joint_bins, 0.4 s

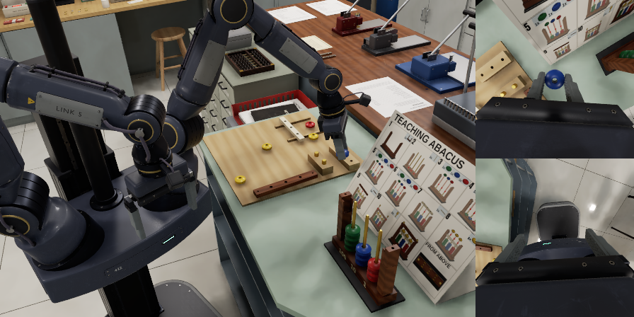R joints -56 22 -10 107 -11 67 52, 308 16 1040, 0 0 -100, 0 -100 0, 110. L joints 27 15 -36 104 10 35 -37, 295 577 917, 21 13 -97, 53 -85 0, 35. Torso joints 504. Base. Camera 927 -244 1613, -67 48 -57, 63 77 -9

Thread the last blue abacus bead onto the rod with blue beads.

128 128 128 128 128 128 128 255 104 128 143 121 110 142 121 57 128 128 128 128
